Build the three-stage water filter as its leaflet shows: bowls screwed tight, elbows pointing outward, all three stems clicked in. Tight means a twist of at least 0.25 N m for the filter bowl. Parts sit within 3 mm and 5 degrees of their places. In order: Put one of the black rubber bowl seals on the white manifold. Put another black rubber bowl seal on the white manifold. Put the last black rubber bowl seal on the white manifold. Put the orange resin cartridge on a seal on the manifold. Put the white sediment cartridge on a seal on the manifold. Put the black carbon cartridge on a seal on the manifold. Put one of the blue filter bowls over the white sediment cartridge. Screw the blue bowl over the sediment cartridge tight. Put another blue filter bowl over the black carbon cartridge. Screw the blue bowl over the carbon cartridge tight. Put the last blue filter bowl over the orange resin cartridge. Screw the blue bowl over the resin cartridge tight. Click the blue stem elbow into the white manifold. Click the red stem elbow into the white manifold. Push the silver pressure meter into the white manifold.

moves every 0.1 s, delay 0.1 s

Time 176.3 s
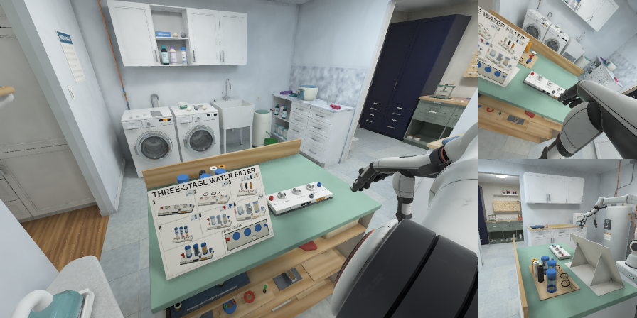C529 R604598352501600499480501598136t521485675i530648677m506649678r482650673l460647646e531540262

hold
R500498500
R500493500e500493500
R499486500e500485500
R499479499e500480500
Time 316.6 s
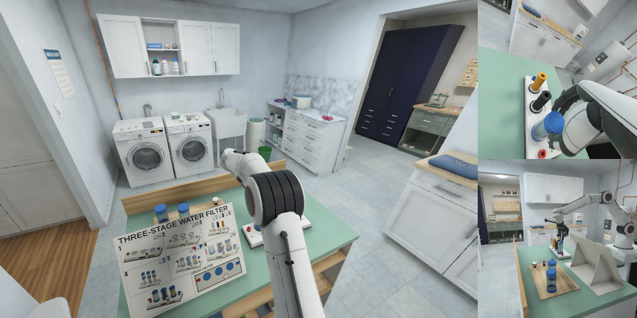C529 R527659411501600500595500470048t515532676i535601678m510602677r486561579l469560572e517563319

hold
Rt511516497i498491499
hold
hold
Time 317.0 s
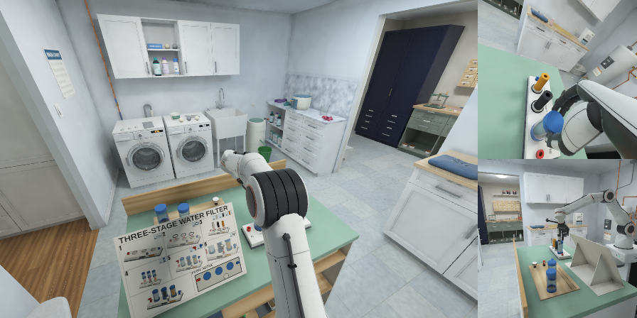C529 R527659411500600501598500482049t521531677i534602678m509601677r486561579l469560572e517561317

R501499501500504500500t505519496i498489498m500493498
R501499501500509500500t505520496i498488498
R501499502500511500500m500492498
R501499501500510500500t508520496
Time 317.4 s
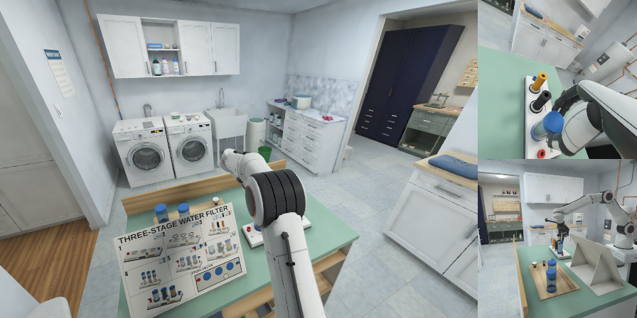C529 R527659411501600501597500474048t518532676i534601678m509601677r486561579l469560572e517562318

R501499500500507500500t511519496
hold
hold
Rt510515497i498492498m500493498
Rt503505499i499497499m500498499
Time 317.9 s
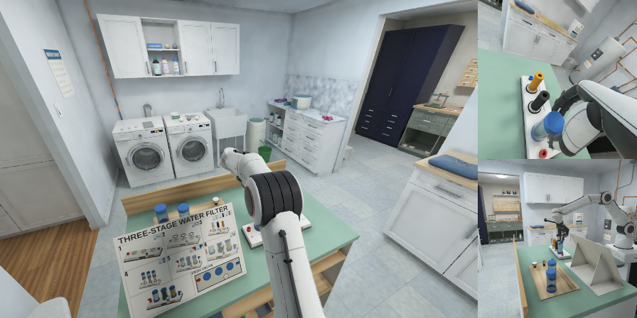C529 R527659411501600501595499468049t516531676i535601678m509602678r486561579l469560572e517565320

Rt500499500i500501500m500501500
Rt500499500i500501500m500501500
Rt501498500i500502500m500502500
Rt501498500i500503500m500502500
Rt502495500i500507500m500506500r500499502l500499502
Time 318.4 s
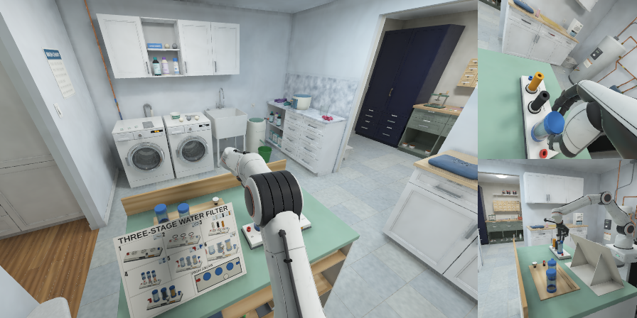C529 R527659411501600501594499467053t516529676i535603678m509604678r486561579l469560572e517565320

Rt503496500i499506500m500505500
Rt504497501i499503500m500502500r500497509l501497507
Rr500498506l502496506
Rt502500500l501498507
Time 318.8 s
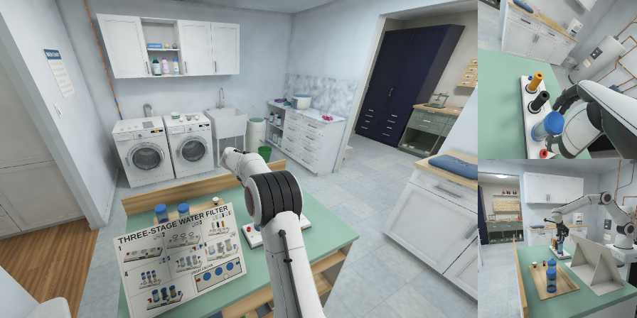C529 R527659411501600501594500467063t519525677i534609678m509609678r486558585l469557577e517565321

Rr500500503l501499505
Rt501500500l500501504
Rr500500503l500500503
Rr500500503
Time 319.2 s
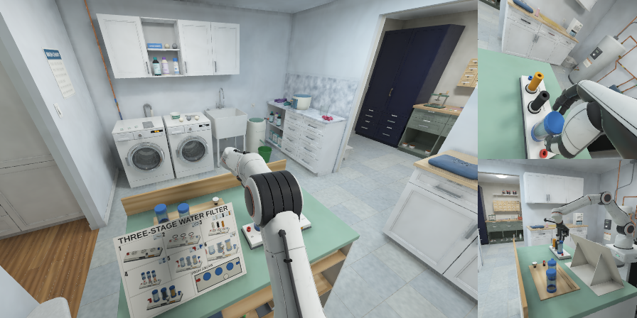C529 R527659411501600501594500467062t521525676i534609678m509608678r486558589l470556583e517565321

Rr500500503
Rr500500503
hold
hold
R499486499500499501500t500497500i500502500m500503500
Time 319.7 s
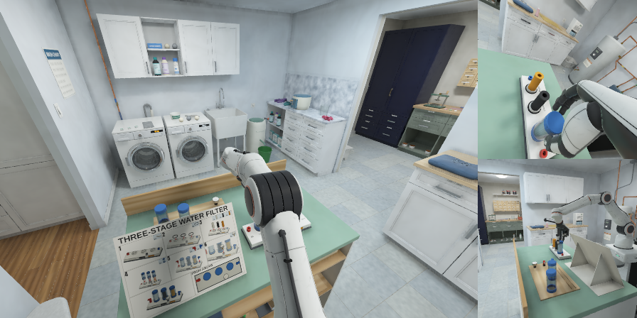C529 R527659411501600501594500467063t521525677i534609678m509608678r486558593l469556584e517565321

R497474500500497501500
R490471500500491500500
R482479501500485500500
R477488501500483500500
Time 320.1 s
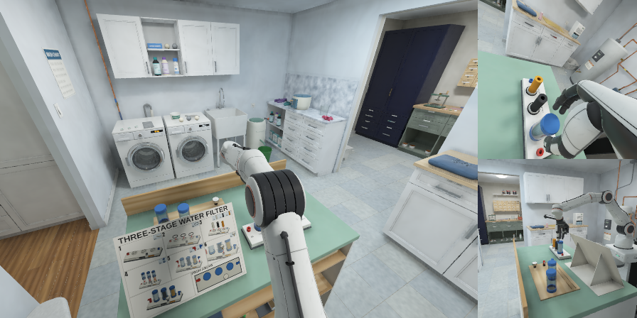C529 R525651412500600501596500473067t521522677i534610678m509611678r486558594l469556584e517562318

R478495502500483500500
R478500502501482500500
R479501502501482500500
R478501501501483500500
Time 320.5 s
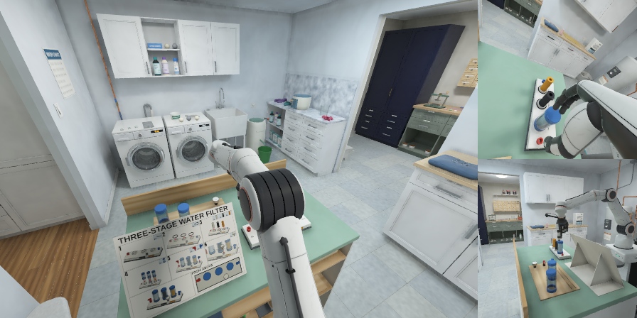C529 R515648413500600501600500499068t521522677i534610678m509611678r486558594l469556584e514559312

R478501501500483500500
R478501502500482501500
R478501502501482501500
R478501502501483501500
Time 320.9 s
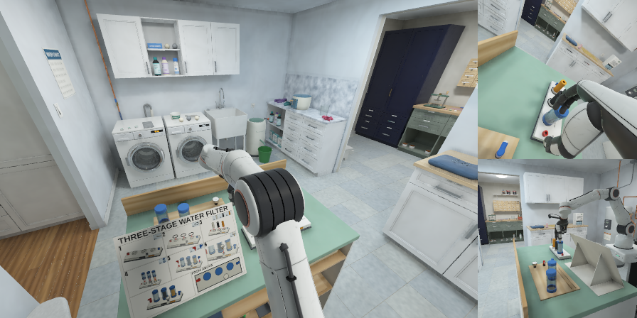C529 R504649414500600500596500529068t521522677i534610678m509611678r486558594l469556584e512556307

R479501501501483501500
R478502502501482501500
R479501501501482500500
R479501502501483500500
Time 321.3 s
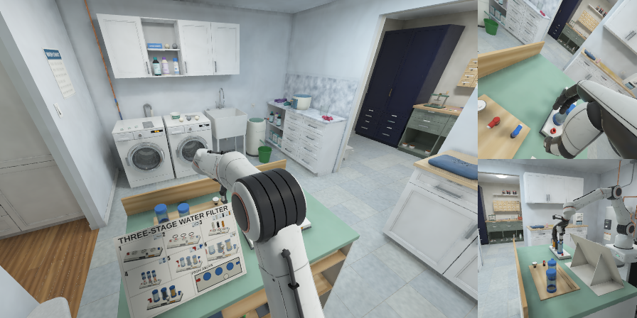C529 R495650415500600500586500551068t521522677i534610678m509611678r486558594l469556584e511555305

R479501502500483501500
R479501502500483501500
R479501501501482501500
R478501502501482501500
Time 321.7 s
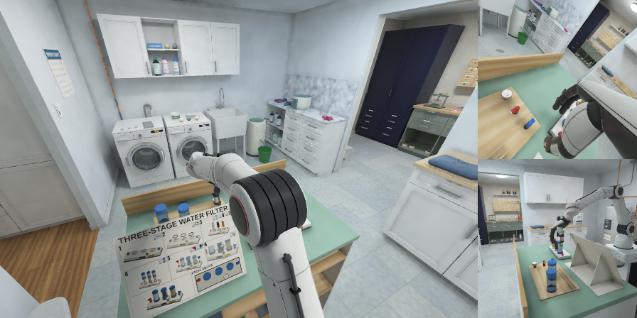C529 R484651417500600500567500574068t521522677i534610678m509611678r486558594l469556584e510553302

R478501502501483501500
R479502502500483501500
R480501502500482501500
R479500502501482501500
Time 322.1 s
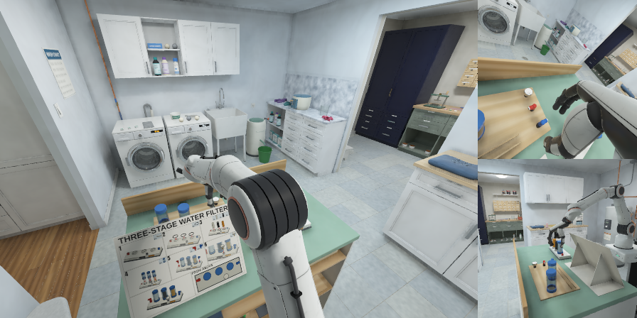C529 R475652418500600500548500588068t521522677i534610678m509611678r486558594l469556584e510553301

R479501502501483501500
R478501502501483501500
R479501502500483502500
R479501502500482502500
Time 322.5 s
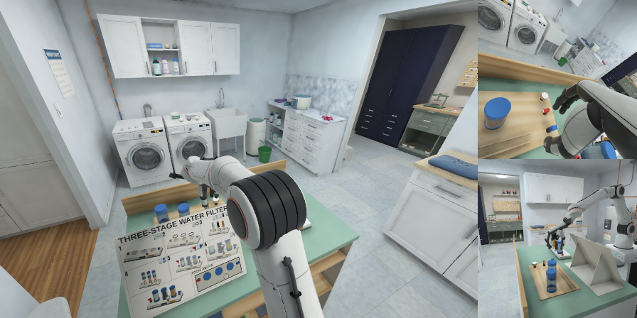C529 R465653419501600500523500597068t521522677i534610678m509611678r486558594l469556584e510553301

R479501503501482501500
R479501502501482501500
R479501502500483502500
R479502502500483502500
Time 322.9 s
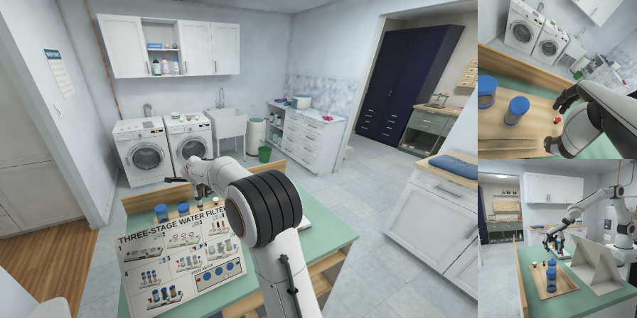C529 R455654420501600500496500600068t521522677i534610678m509611678r486558594l469556584e509554303

R479501503500483501500
R479501502500482501500
R479501502500482502500
R479501503501483502500
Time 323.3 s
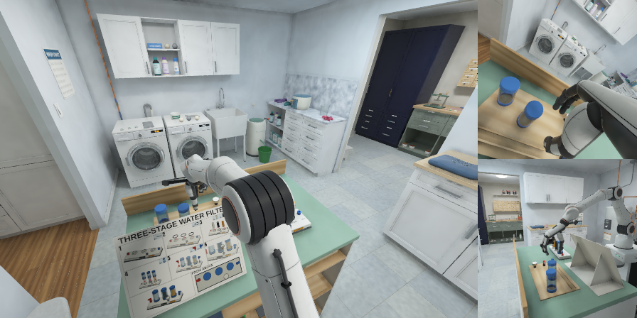C529 R446655421502600500469501595068t521522677i534610678m509611678r486558594l469556584e507557306

R479501503500483502500
R479501502500483502500
R481501502500484502500
R485503501500487502500
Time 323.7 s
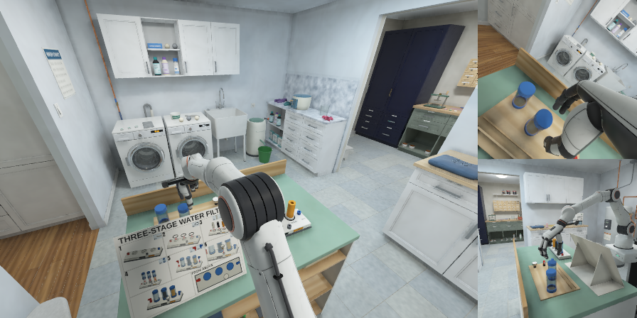C529 R436657423501600500445501584068t521522677i534610678m509611678r486558594l469556584e505561311

R490504501500491502500
R496503500
hold
R502499499500500501500
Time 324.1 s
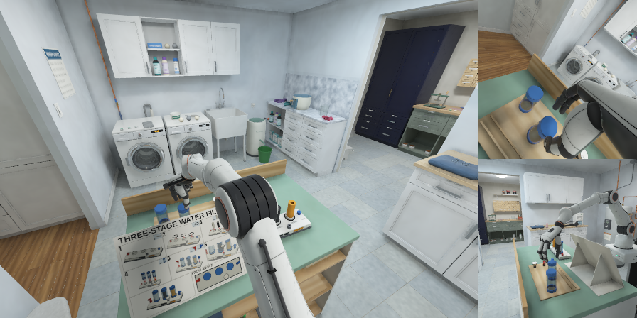C529 R430658423501600500434500575068t521522677i534610678m509611678r486558594l469556584e503564314

hold
hold
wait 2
R503499500
hold
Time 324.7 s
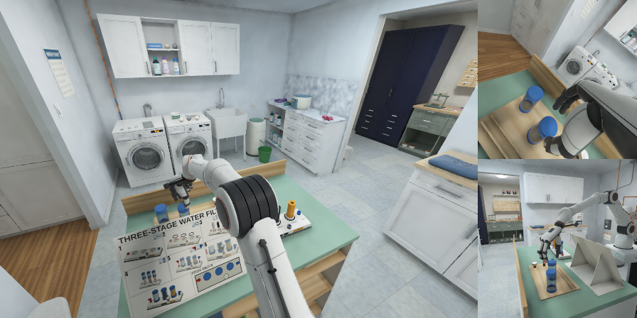C529 R431658423500600500434500575068t521522677i534610678m509611678r486558594l469556584e504564314

hold
hold
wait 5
R502507499
R503516499
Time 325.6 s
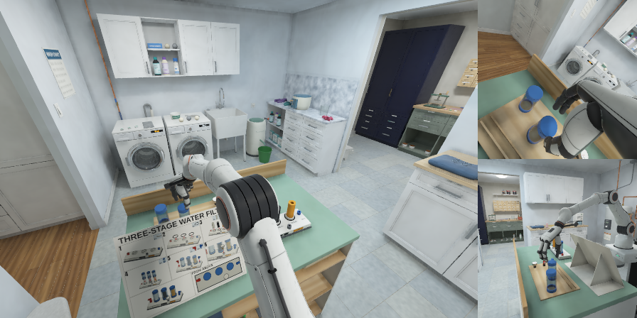C529 R431659424500600500434500575068t521522677i534610678m509611678r486558594l469556584e503564315

R502520499499500500500
R501516499
R501508499
hold
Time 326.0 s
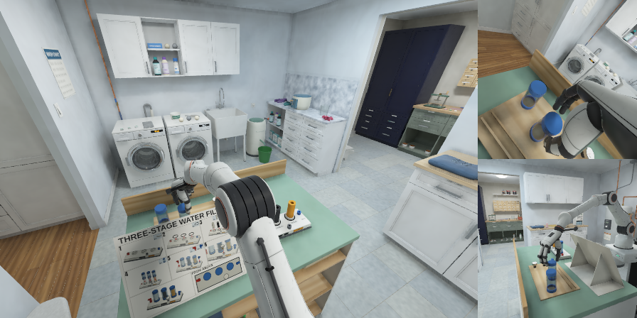C529 R431667423500600499434501575068t521522677i534610678m509611678r486558594l469556584e503566316

hold
Rt500504500i500497500m500497500
Rt500506500i500494500m500495500
Rm500495500
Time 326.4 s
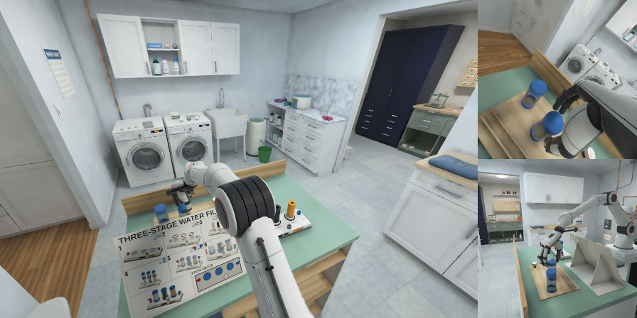C529 R431667423500600499434500575064t521524677i534609678m509610678r486558594l469556584e503566316

Rt500505500i500494500m500495500
Rt500504500i500494500m500495500
Rt500504500i500494500m500495500
Rt500499500i500499500m500495500
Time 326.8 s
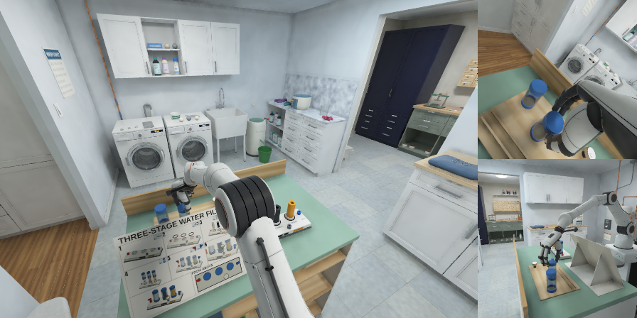C529 R431667423500600499434500575054t521528677i534603678m509604678r486558594l469556584e503566316

Rm500495500
Rt501502500i499498500m500499500
Rt501510499i499494499m500499499r500500499l501500499
Rt501517497i499492498m500496498r500500496l501501496
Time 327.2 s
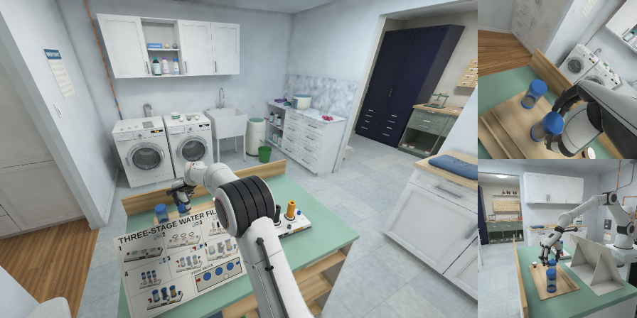C529 R431667423500600499434500575052t521527677i534601678m509599678r486558594l469556584e503566316

Rt501520496i499489498m500492498
Rm500492498r500500496l501501496
Rr499500496l501501497
Rr499500496l501501497
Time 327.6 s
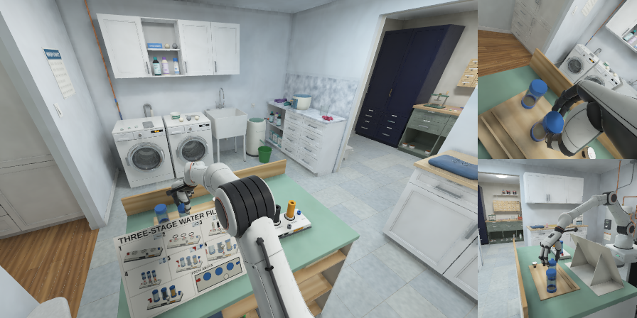C529 R431667423500600499434500575049t521530677i534601678m509600678r486558589l470557580e503566316

Rr500501496l500501497
Ri499489497r500501496l500501497
R503497499
R511489499r500501496l500501497
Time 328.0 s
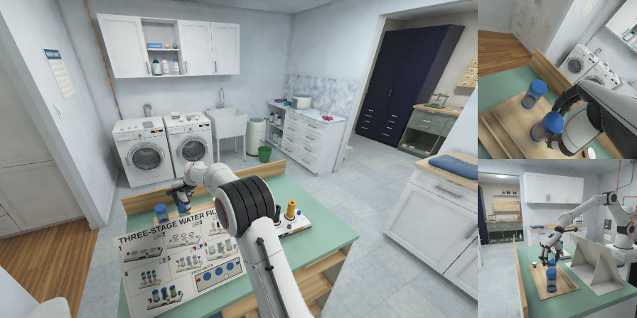C529 R431667423500600499434500575049t521530677i534600678m509600678r486558584l470558576e503566316

R521479499500499500500
R533473499500498500500
R543472500500497500500t502518496i498489498r499502498l500500499
R548473499500497500500
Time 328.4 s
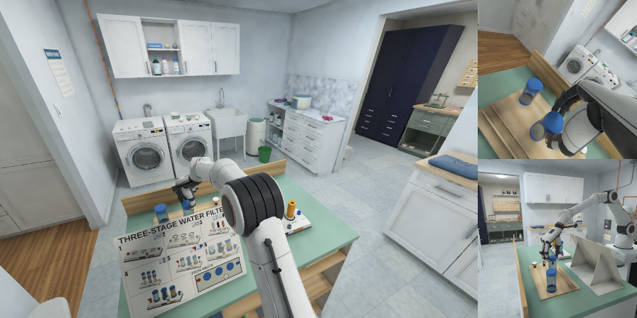C529 R439660423500600500433500574049t520530677i534600678m509600678r486559581l469559573e507562313

R550473499500497500500
R550475499499497500500
R551476499499496499500
R552476499499496499500
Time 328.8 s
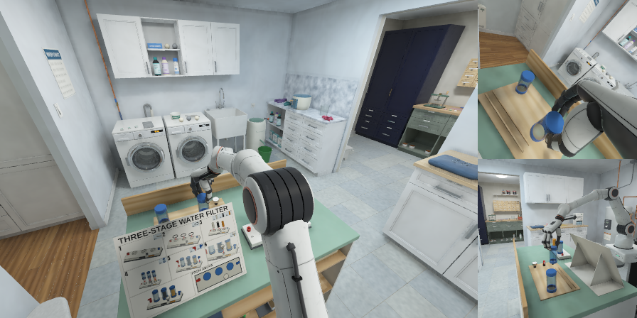C529 R460649423499600501430499571049t520530676i534600678m509600678r486561580l469559573e517555308

R551476499499496500500
R551476500499496500500
R551476500499495499500
R550476500499493499500
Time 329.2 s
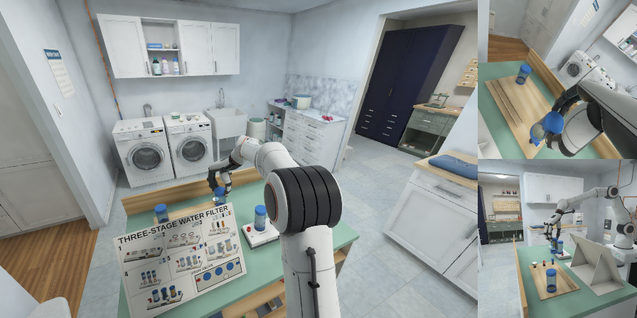C529 R484638423499600501425499566049t520530676i534600678m509600678r486561580l469559573e527552304

R551477501499491499500
R551478501499488499500
R552479500499487500500
R553481499499487500500
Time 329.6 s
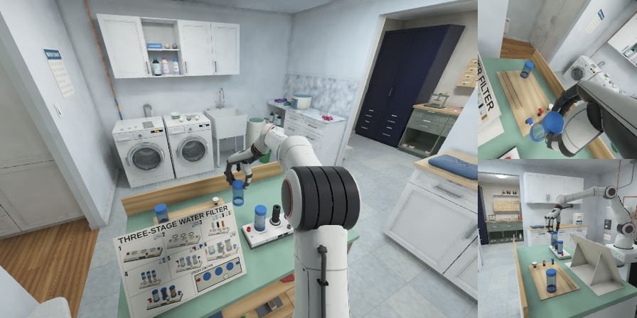C529 R503630423500600501417499556049t520530676i534600678m509600678r486561580l469559573e532552306

R554485498499487499500t503518497
R554491497499488499500
R554498495499490499500
R551507494498493500500
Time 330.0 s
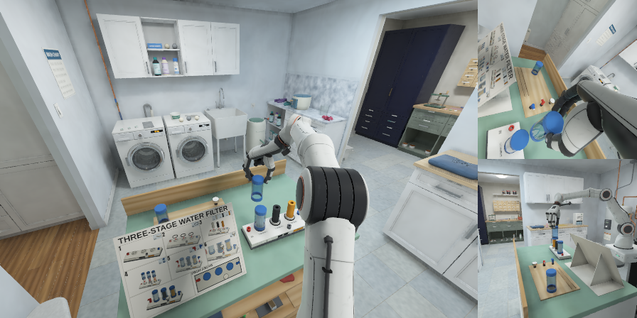C529 R528623422500600502407499538049t521530676i534600678m509599678r486561580l469559573e543558313

R548514493498495499500
R536519494499497499500
R522518495
R510511497
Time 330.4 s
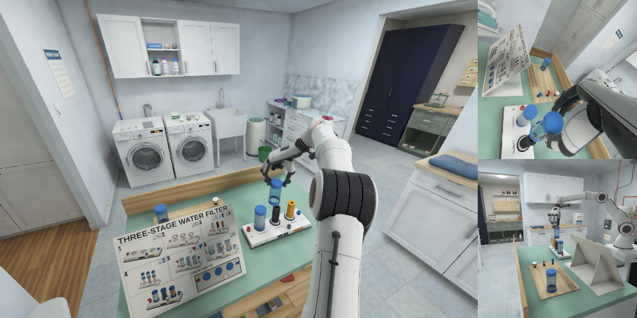C529 R545628420499600501405499532049t521530676i534600678m509599678r486561580l469559573e548561315

hold
hold
hold
hold
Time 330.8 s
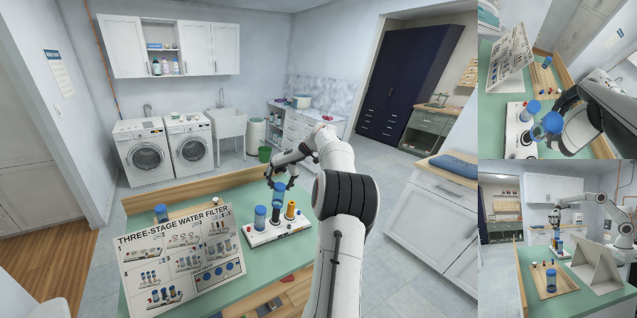C529 R548631419500600500405500531049t521530676i534600678m509599678r486561580l469559573e549561316

hold
hold
R498499499
hold
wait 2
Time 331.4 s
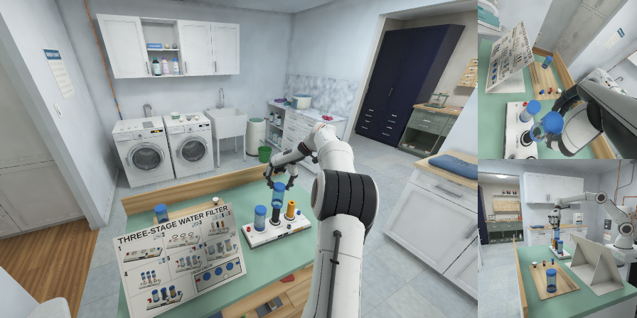C529 R547632419500600500405500531049t521530676i534600678m509599678r486561580l469559573e549561316

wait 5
R500503499499499500500
R500507499
R500512500
R500514499
R499521498
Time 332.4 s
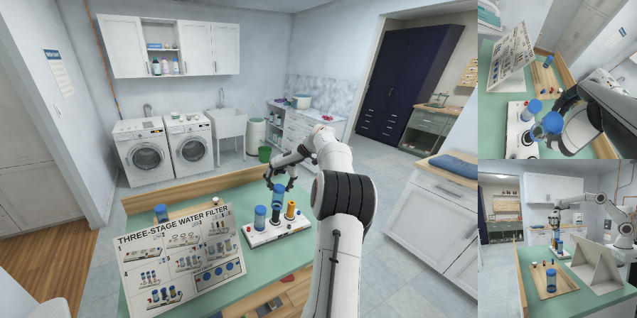C529 R547636420500600499405501531049t521530676i534600678m509599678r486561580l469559573e549563317

R500527498
R500531499
R500530499
R500524499t501519497
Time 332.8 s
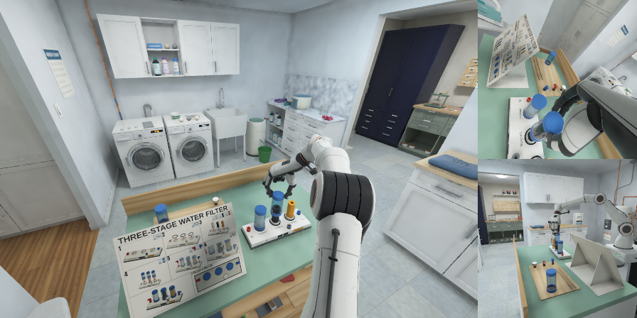C529 R547646419500600499405500530049t521530676i534600678m509599678r486561580l469559573e550564318

R500517499
R500511499
R499506499
R499504499
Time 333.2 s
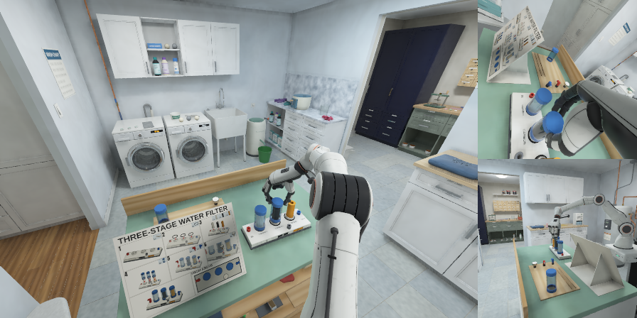C529 R547655419500600499405500530049t521530677i534600678m509599678r486561580l469559573e550565320

R500504498
R500504498
R500503499
R500501499
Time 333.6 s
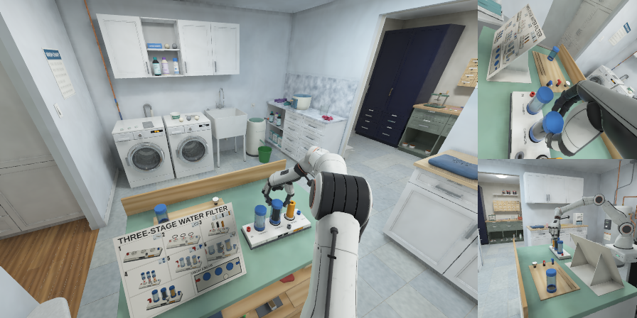C529 R547658419500600499405500530049t521530677i534600678m509599678r486561580l469559573e550566320

hold
hold
R500500499500519500500
R500500499500537500500
R500500498501542500500
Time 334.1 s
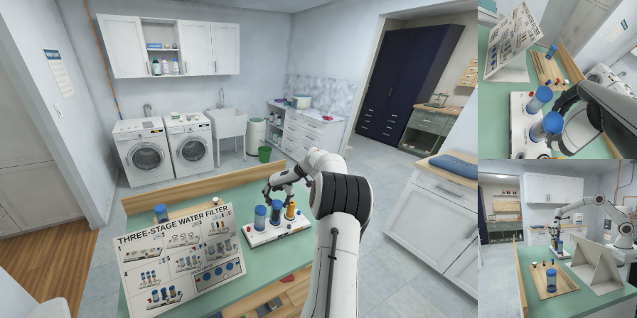C529 R547658419500600498412501548049t521530677i534600678m509599678r486561580l469559573e548560314

R500500498501541499500t502518497i499490498
R500499498501539499500
R500499498501532499500
R500500498501525499500
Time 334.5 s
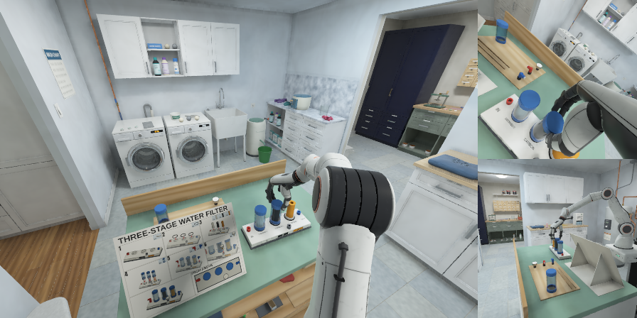C529 R548658419500600498449501586049t520529677i534600678m509599678r486561580l469559573e544552304

R500500498501523499500
R500500498500522499500
R500500498500521499500
R499500498500519499500
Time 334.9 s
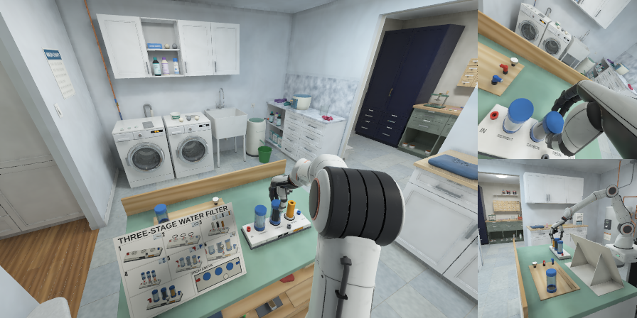C529 R548658419499600499483501599049t520530677i535600678m509599678r486561580l469559573e539549298

R499500498500517499500
R499500498500516499500
R499500498500516499500t504518497
R499500498500516499500
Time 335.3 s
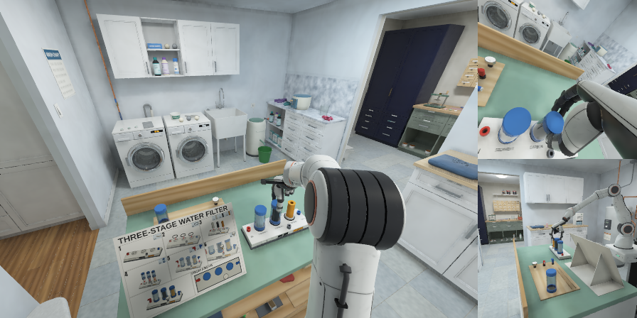C529 R548658419499600499510501600049t520530677i535600678m509599678r486561580l469559573e537547295

R499501498499517499500
R499501498499519499500
R499501498499520499500
R498501498500521499500
